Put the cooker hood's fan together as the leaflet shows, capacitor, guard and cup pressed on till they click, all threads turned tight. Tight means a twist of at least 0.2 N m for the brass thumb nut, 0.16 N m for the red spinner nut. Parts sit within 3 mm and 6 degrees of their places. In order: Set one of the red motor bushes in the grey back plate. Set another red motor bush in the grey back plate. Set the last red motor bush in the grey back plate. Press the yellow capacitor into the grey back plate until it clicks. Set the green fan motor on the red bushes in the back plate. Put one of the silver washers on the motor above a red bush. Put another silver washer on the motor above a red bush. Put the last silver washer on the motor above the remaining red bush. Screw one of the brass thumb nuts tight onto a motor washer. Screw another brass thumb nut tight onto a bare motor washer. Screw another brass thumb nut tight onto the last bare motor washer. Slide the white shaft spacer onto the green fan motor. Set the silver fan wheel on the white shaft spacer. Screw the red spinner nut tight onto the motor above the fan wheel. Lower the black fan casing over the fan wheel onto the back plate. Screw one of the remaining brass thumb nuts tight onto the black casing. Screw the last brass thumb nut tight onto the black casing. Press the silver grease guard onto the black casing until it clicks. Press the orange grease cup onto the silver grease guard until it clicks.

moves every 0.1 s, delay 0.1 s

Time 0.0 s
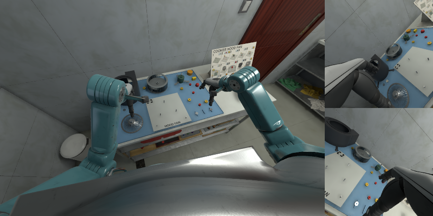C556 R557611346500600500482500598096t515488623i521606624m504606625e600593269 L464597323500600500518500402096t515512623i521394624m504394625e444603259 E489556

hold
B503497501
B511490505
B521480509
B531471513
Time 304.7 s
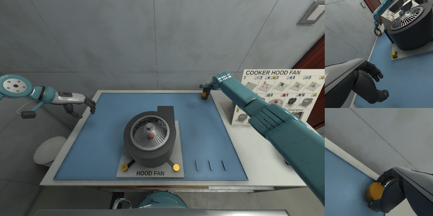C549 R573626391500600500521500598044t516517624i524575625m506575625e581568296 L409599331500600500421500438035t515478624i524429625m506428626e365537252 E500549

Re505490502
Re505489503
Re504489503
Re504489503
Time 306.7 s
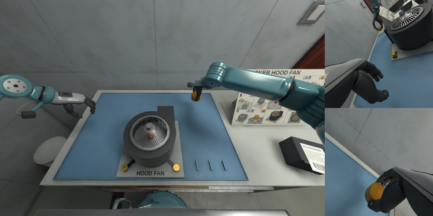C549 R542599360500600501510499599044t516517624i524575625m505575625e599547293 L409599331500600500421500438035t515478624i524429625m506428626e365537252 E500549

R457477459499496500500
R457477459499495500500e485489510
R457478459499495500500e480488512
R456479458500496500500e475489514
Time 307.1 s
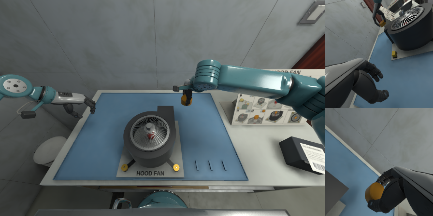C549 R526591345500600500504500600044t516517624i524575625m505575625e596544296 L409599331500600500421500438035t515478624i524429625m506428626e365537252 E500549

R456479458500496500500
R457480458499496500500
R457481458499495500500
R456483458499495500500e457483511
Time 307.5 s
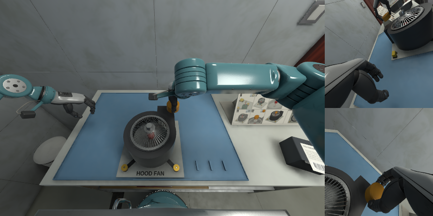C549 R504581325500600500497500600044t516517624i524575625m505575625e578538303 L409599331499600500421500438035t515478624i524429625m506428626e365537252 E500549

R457485459499496500500e455467507
R462490463500496500500e458460502
R469496470500497500500e465468499
R481502481e478484499
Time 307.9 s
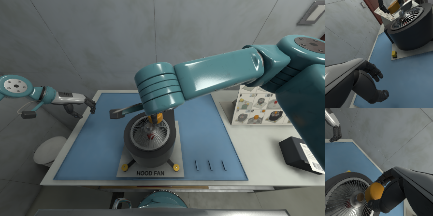C548 R490577310500600501492499600044t516517624i524575625m505575625e564528305 L409599331500600500421500438035t515478624i524429625m506428626e365537253 E500549

R491506491
R497506497t501533491m501485496
R499502500500499500500
R500500500
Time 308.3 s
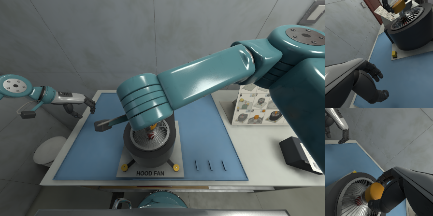C549 R485578306500600500492500600044t515517624i524575625m506575625e557524305 L409599331500600500421500438035t515478624i524429625m506428626e365537252 E500549

hold
hold
R500502500500500502500
R500505499
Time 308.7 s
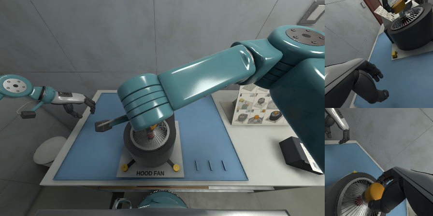C549 R485579306499600500491500600044t514517624i524575625m507576625e557525305 L409599331500600500421500438035t515478624i524429625m506428626e365537252 E500549

R500506499500500502500
R499506499t504533491m499484495
R500505500
R500503500
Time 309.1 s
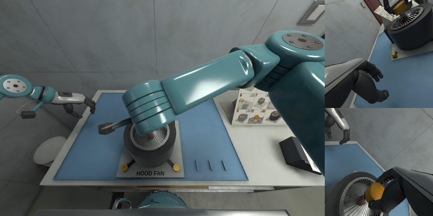C549 R485581306497600500491500600044t514517624i524575625m506576625e558526305 L409599331500600500421500438035t515478624i524429625m506428626e365537252 E500549

hold
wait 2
R500504500t505540487i497479495m500480494
R500507500t505541486i497478494m500479493
R500508500t505542486
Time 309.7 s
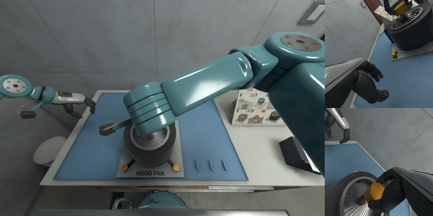C549 R485582306497600500491499600043t515517624i524575625m506575625e558528305 L409599331500600500421500438035t515478624i524429625m506428626e365537252 E500549

R500508500
R500509500
R500509500
R500512500
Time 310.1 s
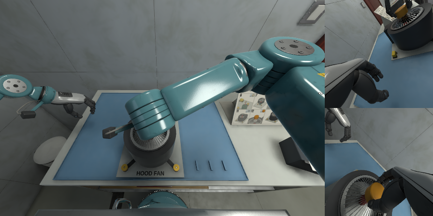C548 R485585306497600501491499600043t516517624i523575625m506575625e558529306 L409599331499600500421500438035t515478624i524429625m506428626e365537253 E500549

R501514500
R500514499
hold
hold
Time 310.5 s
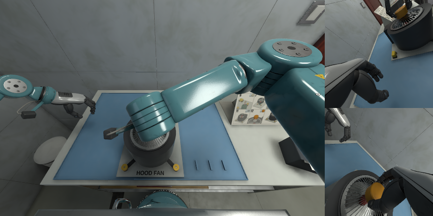C548 R485585307497600502491498600043t516517624i523574625m506574625e557530306 L409599331499600500421500438035t515478624i524429625m506428626e365537253 E500549

R500506500
R500499500
R500498500
R500497499e499494499
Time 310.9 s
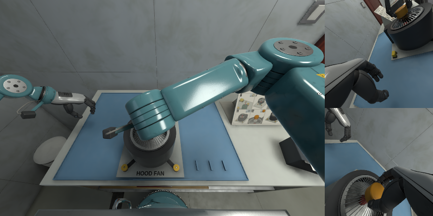C549 R485585306497600500491499600043t516516624i523575625m506575625e558529305 L409599331500600500421500438035t515478624i524429625m506428626e365537252 E500549

hold
R500497500
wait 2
Rt501523495i499489498m500489497
R500496500t500501500i500499500m500499500
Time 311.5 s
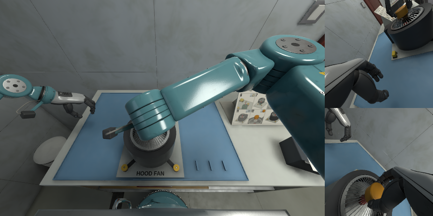C549 R485585306497600501491499600043t516516624i523575625m506575625e558528305 L409599331500600500421500438035t515478624i524429625m506428626e365537252 E500549

Rt500499500i500501500m500501500
R500496500t500499500i500501500m500501500
Rt500499500i500502500m500502500
R500497499t500499500i499502500m500502500
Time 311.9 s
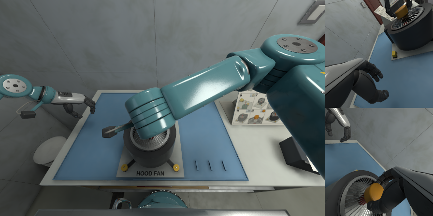C549 R485584306497600500491499600050t516513625i524578625m506578626e558527305 L409599331500600500421500438035t515478624i524429625m506428626e365537252 E500549

R500498499t500493499i499508500m500507499
R500498500t500492500i500509500m500510499
R500496500t500495500i501506500m500506499
R501493500t500499500
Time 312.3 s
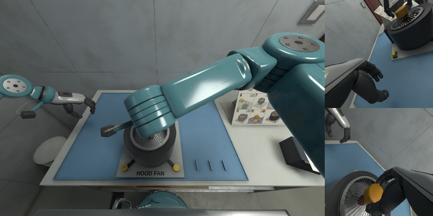C549 R485583306497600500491499600065t516506624i523586625m506586625e558527305 L409599331500600500421500438035t515478624i524429625m506428626e365537252 E500549

R501488500t500496500i500506500m500505500
R504483500500499499500t500490500i500511500m500511500
R518478501500496499500t500489500i500511500m500511500
R536475503500491500500m500507500
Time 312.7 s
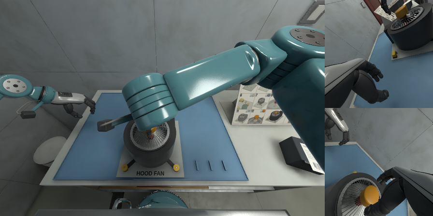C549 R489575306498600500488499599084t516497624i524597626m506596625e563523304 L409599331500600500421500438035t515478624i524429625m506428626e365537252 E500549

R551477504500488500500
R559483505500486499500e577497477
R562489505499485499500
R562495504499485499500
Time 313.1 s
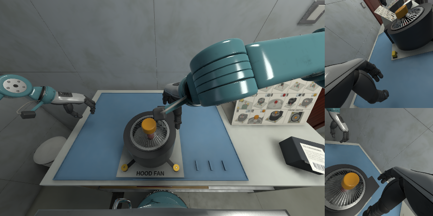C549 R513567308498600500468499595090t516494624i524599626m506599625e594523295 L409599331500600500421500438035t515478624i524429625m506428626e365537252 E500549

R555503504500487499500
R545508504500489499500
R529511503500493499500
R514511501500497499500
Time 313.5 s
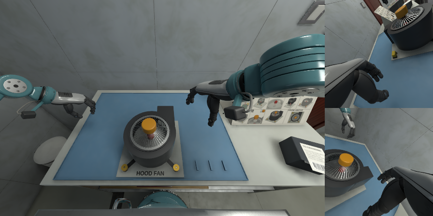C548 R532570309499600500453499589090t516494624i524599626m506599625e616530278 L409599331500600500421500438035t515478624i524429625m506428626e365537253 E500549

R505507500
hold
hold
hold
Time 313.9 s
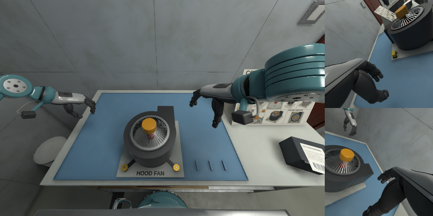C549 R533572309500600500453500588090t516494624i524599626m506599625e618532276 L409599331500600500421500438035t515478624i524429625m506428626e365537252 E500549

hold
hold
hold
hold
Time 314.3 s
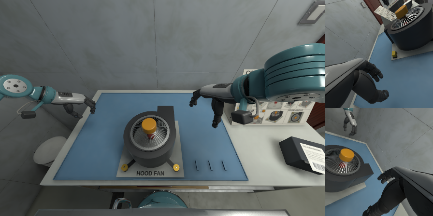C549 R533572309500600500453500588090t516494624i524599626m506599625e617531276 L409599331500600500421500438035t515478624i524429625m506428626e365537252 E500549

hold
hold
hold
hold
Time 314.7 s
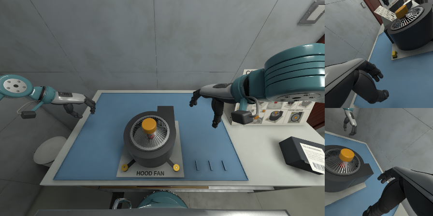C549 R533572309500600500453500588090t516494624i524599626m506599625e617531276 L409599331500600500421500438035t515478624i524429625m506428626e365537252 E500549

done
